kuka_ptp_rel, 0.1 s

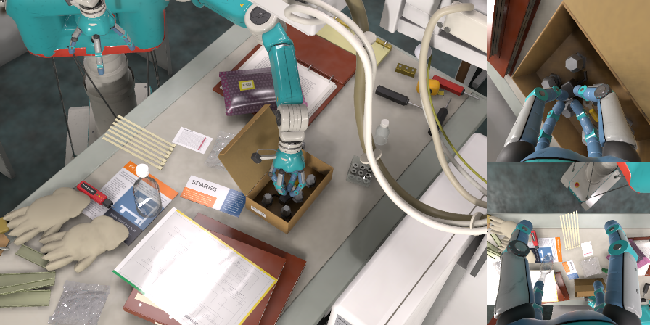R joints 147 16 -98 48 145 -101 -29, 412 73 348, 0 0 -100, 0 100 0, 126, tips 0 -73 123, 72 0 123, 0 72 123, -72 0 123. L joints 90 68 -96 50 -63 54 -132, 668 514 45, 41 -7 -91, -57 -80 -20, 23, tips 0 19 122, 10 0 119, 0 -17 122, -13 0 121. Torso joints 269. Camera 1661 296 1631, -57 6 -82, 9 100 1

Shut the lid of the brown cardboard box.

R: PTP_REL {A1 0.02, A2 -0.05, A3 0.00, A4 -0.04, A5 0.01, A6 -0.02, A7 0.01}
L: PTP_REL {A1 1.15, A2 2.12, A3 0.02, A4 2.48, A5 -0.69, A6 0.43, A7 0.24}
L: GRIP(42.7)
L: SET_index({index_x 2.5, index_y 0.0, index_z 1.1})
